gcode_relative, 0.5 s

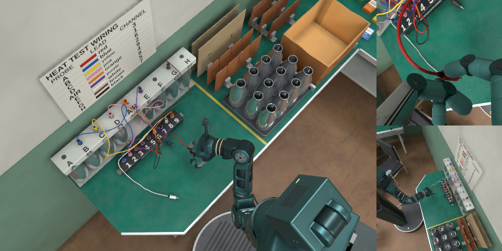R 431 -151 209, 52 18 -83, -82 -17 -55, 23, tips 0 28 105, 14 8 136, -14 8 137. Base. Camera 204 224 1505, 21 -33 -92, -84 -54 1

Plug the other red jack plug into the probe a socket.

G91 G1 X35.0 Y43.3 Z6.6 A3.4 B-19.5 C-1.1 S8.5
